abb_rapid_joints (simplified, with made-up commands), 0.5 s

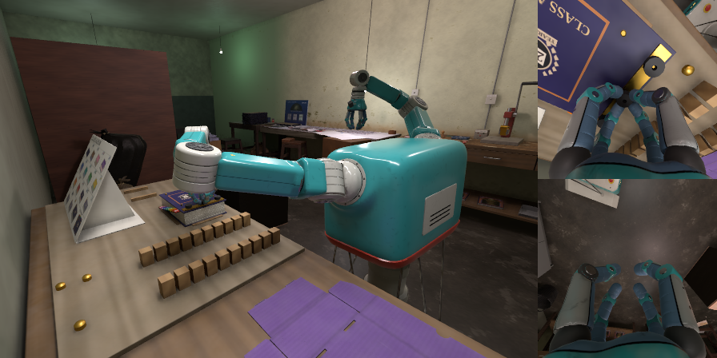R joints 110 76 -61 101 121 -115 86, 388 -292 274, 0 -1 -100, 89 -46 0, 28, tips 0 -21 123, 21 0 123, 0 21 124, -21 0 123. L joints 69 95 -55 104 -77 93 -66, 419 462 82, 0 -1 -100, -6 -100 1, 14, tips 0 12 121, 17 0 123, 0 -15 123, -11 0 121. Torso joints 328. Base. Camera -369 755 410, 78 -56 -30, -59 -81 -1
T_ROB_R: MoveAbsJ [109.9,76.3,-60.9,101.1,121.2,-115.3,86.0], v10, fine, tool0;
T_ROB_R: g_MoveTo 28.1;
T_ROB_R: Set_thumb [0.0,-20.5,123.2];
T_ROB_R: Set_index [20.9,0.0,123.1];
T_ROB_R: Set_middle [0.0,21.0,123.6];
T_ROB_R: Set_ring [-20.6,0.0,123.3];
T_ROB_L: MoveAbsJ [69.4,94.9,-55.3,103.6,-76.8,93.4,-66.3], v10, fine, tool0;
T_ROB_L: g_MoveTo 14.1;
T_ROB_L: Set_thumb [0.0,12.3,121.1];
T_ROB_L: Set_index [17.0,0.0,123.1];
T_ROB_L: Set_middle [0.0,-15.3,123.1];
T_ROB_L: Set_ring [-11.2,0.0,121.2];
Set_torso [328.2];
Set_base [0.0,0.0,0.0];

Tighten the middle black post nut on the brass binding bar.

T_ROB_R: g_MoveTo 28.2;
T_ROB_R: Set_thumb [0.0,-20.5,123.4];
T_ROB_R: Set_index [20.7,0.0,123.0];
T_ROB_R: Set_middle [0.0,20.3,123.6];
T_ROB_R: Set_ring [-20.8,0.0,123.4];
T_ROB_L: MoveAbsJ [69.8,94.7,-55.2,103.4,-76.9,94.2,-60.3], v10, fine, tool0;
T_ROB_L: g_MoveTo 12.3;
T_ROB_L: Set_thumb [0.0,13.9,121.3];
T_ROB_L: Set_index [17.5,0.0,123.3];
T_ROB_L: Set_middle [0.0,-15.1,123.0];
T_ROB_L: Set_ring [-11.1,0.0,121.3];
Set_base [-0.2,0.0,0.0];
